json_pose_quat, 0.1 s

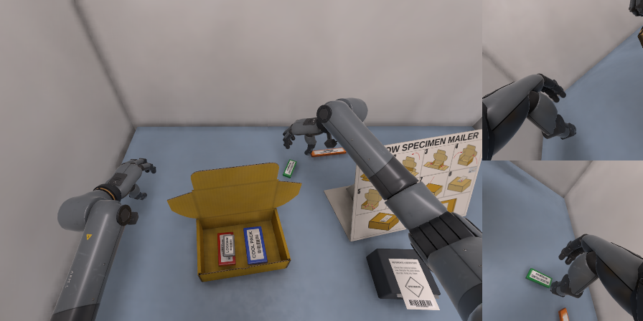R 668 -194 918, 6 -5 -100, 55 83 -1, 50, tips 17 13 124, 27 80 125, 6 80 125, -16 80 121. L 527 289 913, 42 -8 -90, -89 15 -43, 60, tips 17 -8 124, 27 -85 125, 6 -85 125, -16 -85 121. Base. Head 0 50. Camera 127 0 1493, 64 0 -77, 0 -100 0
{"right": {"position": [0.668, -0.194, 0.918], "rotation": [0.038, 0.288, 0.957, -0.014], "gripper": 0.050, "thumb": [0.017, 0.013, 0.124], "index": [0.027, 0.080, 0.125], "middle": [0.006, 0.080, 0.125], "ring": [-0.016, 0.080, 0.121]}, "left": {"position": [0.527, 0.289, 0.913], "rotation": [0.139, -0.630, 0.745, -0.168], "gripper": 0.060, "thumb": [0.017, -0.008, 0.124], "index": [0.027, -0.085, 0.125], "middle": [0.006, -0.085, 0.125], "ring": [-0.016, -0.085, 0.121]}, "base": [0.000, 0.000, 0.000], "head": [0.001, 0.872]}

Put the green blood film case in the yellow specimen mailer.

{"right": {"position": [0.674, -0.188, 0.870], "rotation": [0.042, 0.280, 0.959, -0.013], "gripper": 0.051, "thumb": [0.017, 0.014, 0.124]}}
